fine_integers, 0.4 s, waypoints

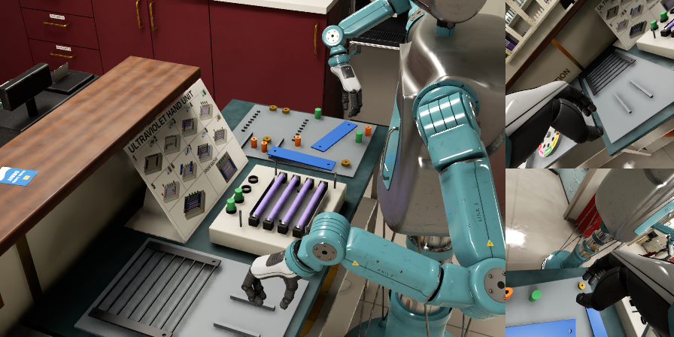R 237 -431 154, 1 1 -100, -49 87 0, 28, tips 15 26 125, 24 68 126, 7 69 126. L 349 441 203, 0 0 -100, -98 18 0, 30, tips 15 -24 124, 23 -69 125, 7 -70 125. Base. Camera 227 1266 1070, 15 -81 -56, -99 -17 -2
23661,-43082,15354,-7851,30300,45,2779,1533,2557,12465,2424,6804,12568,684,6867,12589,34928,44052,20300,20125,-24097,26,3018,1484,-2406,12431,2347,-6893,12529,678,-6956,12511,0,0,0

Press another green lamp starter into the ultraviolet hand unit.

19982,-48214,9553,-12457,28835,-24,2796,1544,2531,12468,2425,6722,12565,676,6836,12585,34912,44046,20308,20127,-24098,17,2970,1503,-2482,12418,2337,-6910,12525,675,-6963,12507,-2,-3,0
